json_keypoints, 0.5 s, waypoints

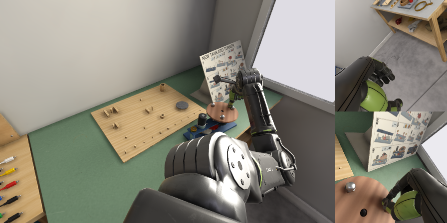R -24 -754 122, -2 0 -100, 4 -100 0, 0, tips 22 41 122, 17 51 123, 7 45 62, -10 43 56, -22 42 51. L 221 532 284, 1 1 -100, -71 -71 -1, 41, tips 15 -19 124, 21 -75 125, 4 -75 125, -13 -75 121, -28 -76 109. Base. Head -70 40. Camera 47 -81 592, 26 -72 -64, -94 -34 0
{"right": {"points": [-21.7, -753.9, 242.0, -24.0, -744.5, 122.0, -23.2, -764.5, 122.0], "thumb": [22.0, 41.0, 121.9], "index": [17.0, 50.6, 123.4], "middle": [6.9, 44.8, 62.3], "ring": [-9.8, 42.9, 55.6], "little": [-21.9, 41.6, 50.9]}, "left": {"points": [220.5, 531.4, 404.4, 199.8, 510.7, 284.2, 242.6, 553.5, 284.7], "thumb": [15.2, -19.1, 124.1], "index": [20.8, -74.6, 125.2], "middle": [3.9, -74.7, 124.7], "ring": [-12.7, -74.8, 121.4], "little": [-28.0, -76.5, 109.0]}, "base": [0.0, 0.0, 0.000], "head": [-1.220, 0.698]}

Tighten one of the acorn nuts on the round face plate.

{"right": {"points": [-22.8, -753.2, 242.8, -25.6, -744.0, 122.8, -23.4, -763.8, 122.9], "thumb": [15.3, 42.9, 124.0], "index": [17.4, 50.2, 125.5], "middle": [5.9, 43.8, 74.3], "ring": [-9.8, 39.9, 65.6], "little": [-20.9, 38.6, 59.9]}, "left": {"points": [220.3, 531.6, 404.4, 199.6, 510.8, 284.2, 242.3, 553.5, 284.6], "thumb": [15.2, -19.2, 124.1], "index": [21.1, -74.8, 125.0], "ring": [-12.5, -74.6, 121.1], "little": [-27.9, -76.5, 109.0]}}
